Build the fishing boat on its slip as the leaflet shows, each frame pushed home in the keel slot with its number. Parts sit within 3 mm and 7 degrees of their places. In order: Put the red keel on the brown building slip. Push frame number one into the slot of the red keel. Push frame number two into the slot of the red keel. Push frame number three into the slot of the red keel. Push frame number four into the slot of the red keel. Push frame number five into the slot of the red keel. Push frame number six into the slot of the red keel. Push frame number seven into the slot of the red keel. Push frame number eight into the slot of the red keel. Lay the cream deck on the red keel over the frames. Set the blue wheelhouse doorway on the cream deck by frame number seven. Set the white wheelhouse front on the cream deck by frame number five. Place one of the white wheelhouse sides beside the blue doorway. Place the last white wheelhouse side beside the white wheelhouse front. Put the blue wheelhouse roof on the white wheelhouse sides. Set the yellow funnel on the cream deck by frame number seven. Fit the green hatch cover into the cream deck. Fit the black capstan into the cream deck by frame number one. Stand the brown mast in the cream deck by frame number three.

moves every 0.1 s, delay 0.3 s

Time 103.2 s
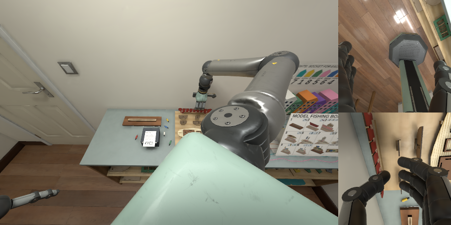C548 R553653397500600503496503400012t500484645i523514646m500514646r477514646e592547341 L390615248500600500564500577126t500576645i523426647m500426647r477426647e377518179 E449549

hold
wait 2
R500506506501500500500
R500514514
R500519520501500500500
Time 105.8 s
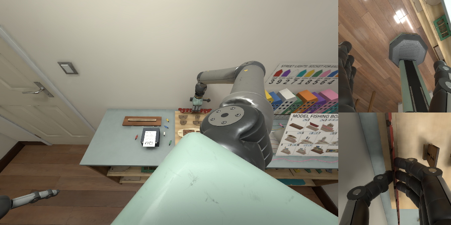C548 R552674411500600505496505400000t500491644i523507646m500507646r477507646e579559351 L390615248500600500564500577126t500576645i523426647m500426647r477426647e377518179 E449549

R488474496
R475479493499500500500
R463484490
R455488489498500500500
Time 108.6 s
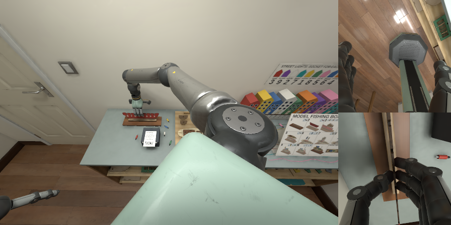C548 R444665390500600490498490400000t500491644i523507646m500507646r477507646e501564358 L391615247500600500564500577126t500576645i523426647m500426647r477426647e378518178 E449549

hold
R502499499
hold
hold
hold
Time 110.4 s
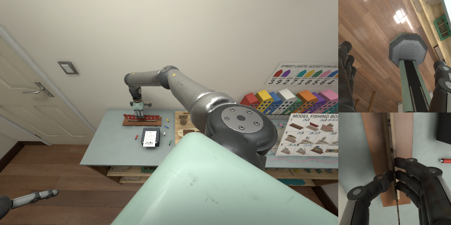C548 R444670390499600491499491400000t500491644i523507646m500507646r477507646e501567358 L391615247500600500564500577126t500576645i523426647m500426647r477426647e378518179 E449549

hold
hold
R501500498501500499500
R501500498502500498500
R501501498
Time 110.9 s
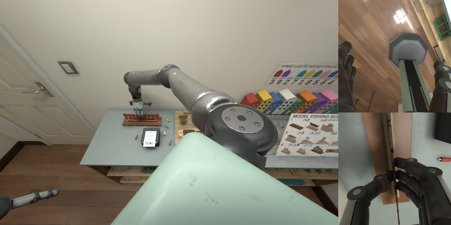C548 R444668390499600491499491400000t500491644i523507646m500507646r477507646e502566358 L391615247500600500564500577126t500576645i523426647m500426647r477426647e378518179 E449549

R501502499
R502503499
R501502499
R501501499
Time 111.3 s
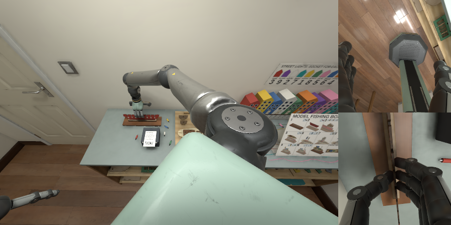C548 R444669389501600493498493400000t500491644i523507646m500507646r477507646e501566358 L391615247501600500564500577126t500576645i523426647m500426647r477426647e378518179 E449549

hold
hold
Ri500493498r500491496
R501499499
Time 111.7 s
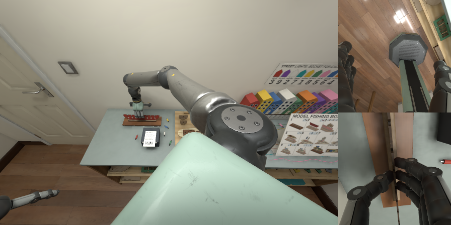C548 R444670389501600493499493400000t500491644i523507646m500507646r477507646e500567358 L391615247500600500564500577126t500576645i523426647m500426647r477426647e378518179 E449549

R501503499
R501507499t500509496i500495498m500495498r500493497
Rt500503498i500498499m500498499r500498499
Rt500499500i500501500m500501500r500501500
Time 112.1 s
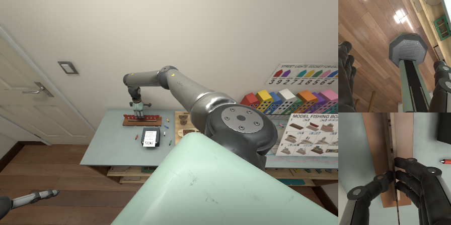C548 R444671390501600493498493400000t500491644i523507646m500507646r477507646e500567358 L391615247501600500564500577126t500576645i523426647m500426647r477426647e378518179 E449549

hold
R501500498t500499500i500501500m500501500r500501500
Ri500501500m500501500r500501500
Rt500497500i500503500m500503500r500503500
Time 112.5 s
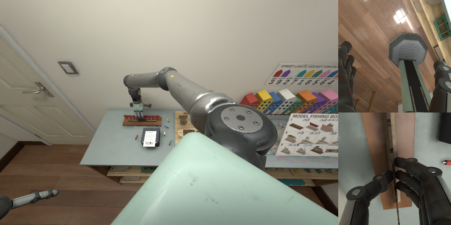C548 R444672390501600493498493400001t500490644i523508647m500508646r477508646e499568357 L391615248500600500564500577126t500576645i523426647m500426647r477426647e378518179 E449549

Rt500492500i500507500m500507500r500507500
Rt500491500i500508500m500508500r500508500
Rt500493500i500507500
Rr500504500
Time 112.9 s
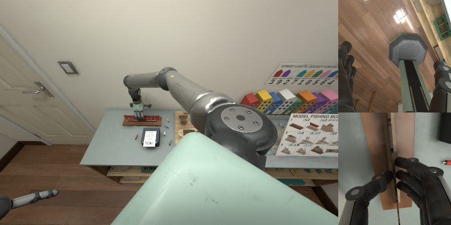C548 R444672389501600493498493400003t500489644i523509647m500510646r477510646e499568357 L391615247501600500564500577126t500576645i523426647m500426647r477426647e378518179 E449549

R501496499
R501490499
R501482499
R501473499
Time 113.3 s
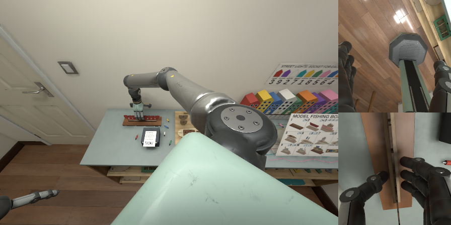C548 R444672389501600493498493400018t500481644i523518647m500517646r477517646e499568357 L391615247500600500564500577126t500576645i523426647m500426647r477426647e378518178 E449549

R502473498
R501479498
R502488498500500500500
R501494499
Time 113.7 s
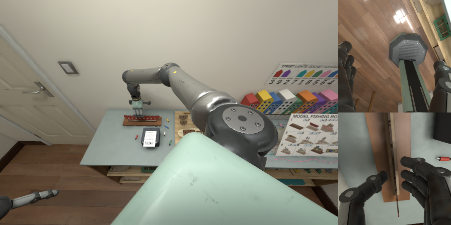C548 R444665390501600493498493400019t500480644i523518647m500517646r477518646e502564359 L391615247501600500564500577126t500576645i523426647m500426647r477426647e378518178 E449549

hold
hold
hold
Rt500498501i500503501m500503501r500503501
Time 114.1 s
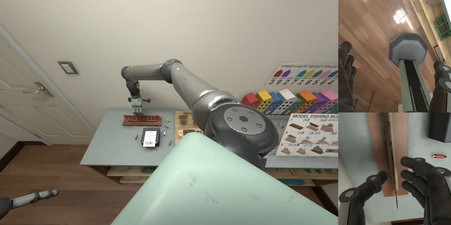C548 R444659390501600493498493400019t500480644i523518647m500517646r477518646e504561360 L391615247501600500564500577126t500576645i523426647m500426647r477426647e378518179 E449549

Rt500486505i500523504m500515504r500520505
Rt500470506i500552501m500534505r500552501
Rt500454502i500572486m500547501r500573486
Rt500458497i500561479m500541496r500562479
Rt500471495m500526495r500537481
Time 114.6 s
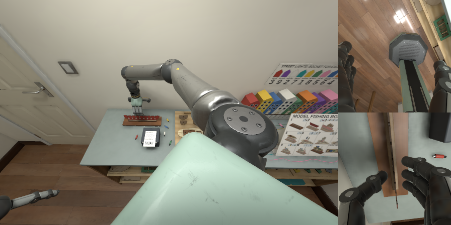C548 R444659389501600493499493400026t500477646i523524649m500521648r477523648e504561360 L391615247500600500564500577126t500576645i523426647m500426647r477426647e378518179 E449549

Rt500483495i500515489
Rt500489496i500506495r500507495
R501498499t500494498
R504498499t500501499m500498499
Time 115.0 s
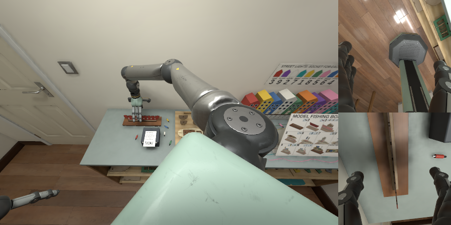C548 R444659389501600493499493400111t500437649i523592637m500566649r477592637e504561360 L391615247500600500564500577126t500576645i523426647m500426647r477426647e378518179 E449549

R510499499t500506500m500494500
R518500500t500510500m500491500e513494505
R528501501499500500500t500511500m500490500e520491507
R536501501t500509499m500490499
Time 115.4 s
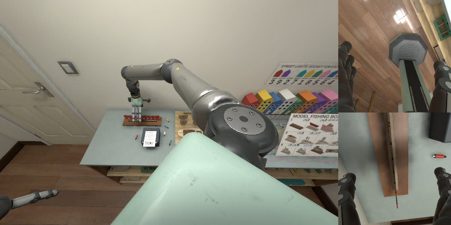C548 R444659389501600493499493400126t500425645i523602630m500573647r477602630e504561360 L391615247501600500564500577126t500576645i523426647m500426647r477426647e378518179 E449549

R543502501498500501500t500508499m500490499
R547502501t500506500m500490500
R551503502t500506500m500489500
R553503502499501500500t500507500m500489500
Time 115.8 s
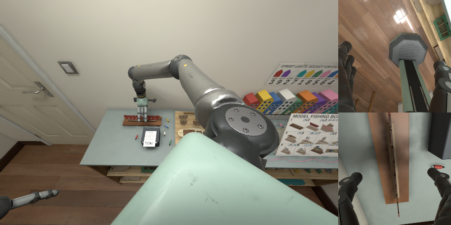C548 R456660390501600493499493400105t500437645i523602629m500560647r477601630e515558363 L391615247501600500564500577126t500576645i523426647m500426647r477426647e378518178 E449549

R555503502498501500500t500508500m500488500
R554502501t500508500m500488500
R554502501499500500500t500508500m500488500
R554502502499500500500t500509500m500488500
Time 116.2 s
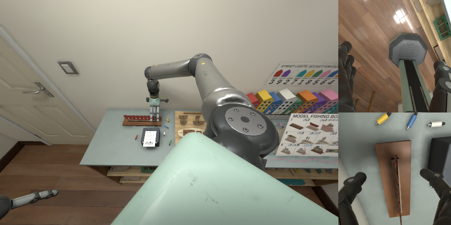C548 R477661391500600491498491400086t500444645i523602629m500548647r477601630e536557365 L391615247501600500564500577126t500576645i523426647m500426647r477426647e378518178 E449549

R554503502498500500500t500509500m500488500
R555503501t500509500m500488500
R554502501t500509500m500488500
R553502501499500500500t500510500m500495500
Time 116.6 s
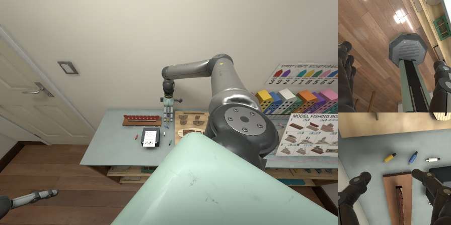C548 R498663392500599489498489401066t500451645i523602629m500536647r477601630e555557362 L391615248501600500564500577126t500576645i523426647m500426647r477426647e378518179 E449549

R553502502t500511500m500495500
R551502502499501499500t500512500m500497500
R547502501499501500500t500512500
R543502501499500500500t500506500
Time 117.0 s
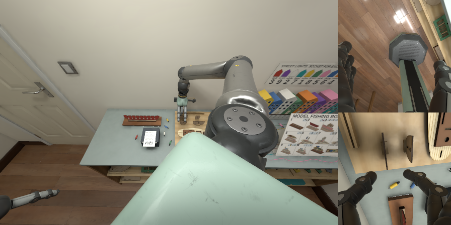C548 R521664393499599487498487401043t500461645i523602629m500522647r477601630e570556356 L391615248500600500564500577126t500576645i523426647m500426647r477426647e378518179 E449549

R538501501499500500500t500504499i500499501m500493498r500500499
R529500500i500501500m500499500r500501499
R519500499t500505499m500501500r500502498
R510500499499500500500i500499501m500497499r500503498
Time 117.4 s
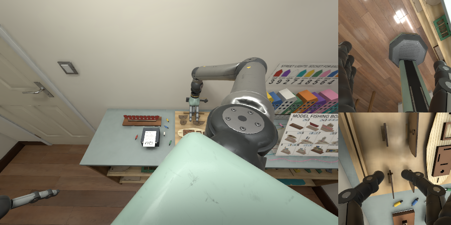C548 R545666395499599485497485401026t500474645i523602629m500518647r477601630e579556351 L390615248500600500564500577126t500576645i523426647m500426647r477426647e377518179 E449549

Rt500501500i500499500m500502500r500503497
Rt500502500
Rt500502499i500501499m500498499r500501499
Rt500506498i500500499m500491497r500496504
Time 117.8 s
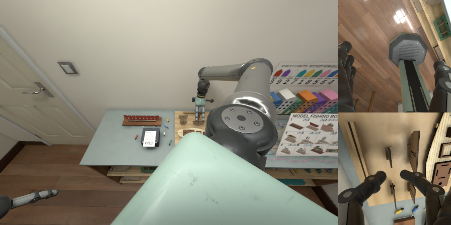C548 R554666395499599485497485401021t500477645i523602629m500517646r477600632e582556349 L390615248500600500564500577126t500576645i523426647m500426647r477426647e377518179 E449549

Rt500508497i500497502m500486495r500494505
Rt500499501i500504496m500504502r500501499
R500498499t500498502i500505496
Ri500506495
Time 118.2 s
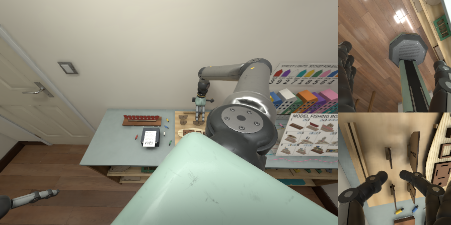C548 R554666395499599484497484401018t500479644i523599633m500516645r477602630e582556349 L390615248500600500564500577126t500576645i523426647m500426647r477426647e377518179 E449549

Ri500503497
Ri500504496m500502500
hold
R500499499
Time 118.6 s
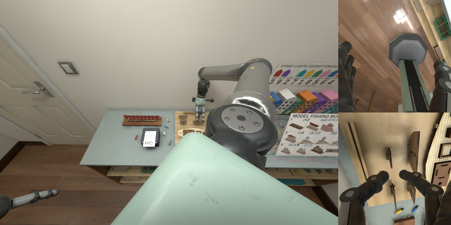C548 R554666395499599484497484401017t500481645i523599633m500516646r477602630e582556350 L390615248500600500564500577126t500576645i523426647m500426647r477426647e377518179 E449549

R500505499
R500513499500501499500t500501500m500499500
R500517499t500505500m500495500
R500516499
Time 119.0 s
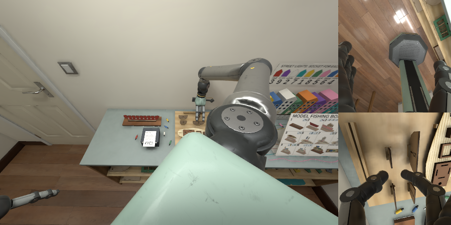C548 R554666396499599484497484401019t500481645i523602629m500518647r477602629e582556350 L390615248500600500564500577126t500576645i523426647m500426647r477426647e377518179 E449549

R500513499501500500500t500505500m500495500
R501509499t500505500m500495500
R500504499t500505500m500495500
Rt500505500m500495500
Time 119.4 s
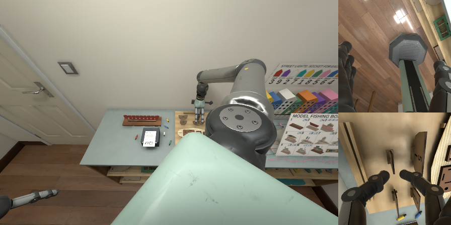C548 R554672396500599483496483401015t500483645i523603629m500516647r477602629e578557352 L390615248500600500564500577126t500576645i523426647m500426647r477426647e377518179 E449549

Rt500505500m500495500
Rt500505500m500495500
Rt500503498i500499501m500494497
Rt500511494i500496503m500482490r500496504
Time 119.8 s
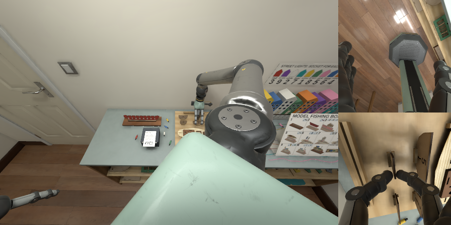C548 R554676396500599484496484401002t500489645i523603629m500509647r477602629e577558352 L390615248500600500564500577126t500576645i523426647m500426647r477426647e377518179 E449549

Rt500518489i500494505m500471481r500494505
Rt500521488i500494505m500469479r500494505
Ri500494505m500469480r500494505
R500496498i500494505r500494505
